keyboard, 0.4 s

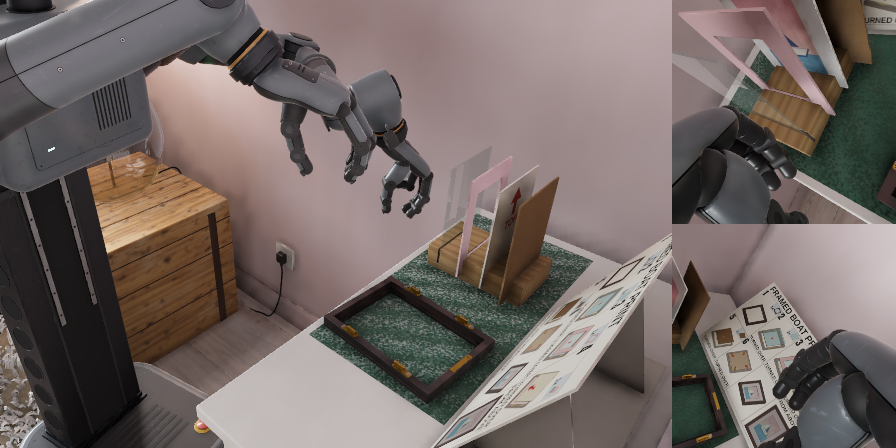R -3 299 617, 12 99 0, 99 -12 -11, 39, tips 17 19 124, 26 74 125, 6 75 125, -15 76 121. L 127 531 910, -25 97 -7, -92 -26 -29, 30, tips 17 -24 124, 26 -70 125, 6 -69 125, -13 -40 67. Base. Camera 666, 1 53 85, 100 -2 0

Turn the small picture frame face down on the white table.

L> d22 f32 s81 q13 thumb 1 0 0
